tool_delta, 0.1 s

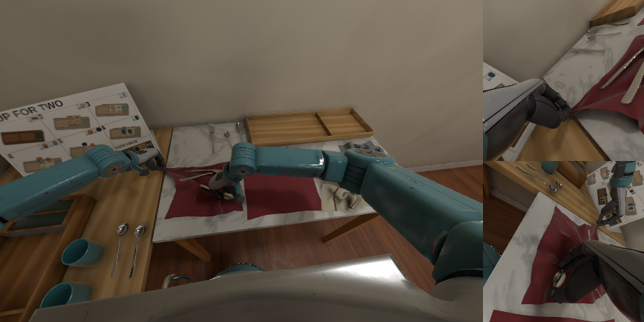R -51 535 253, 23 97 -6, -93 24 28, 47, tips 15 15 124, 21 78 126, 4 77 125. L -326 536 371, 9 100 2, -8 2 -100, 0, tips 14 -51 120, 22 -55 126, 4 -50 123. Base. Camera 1402, 0 79 61, 100 0 0

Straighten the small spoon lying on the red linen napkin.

R501494503501500500495t500500500i500500500m501491498 L497499499500500500501t504479489i498523488m501507496 B500500500
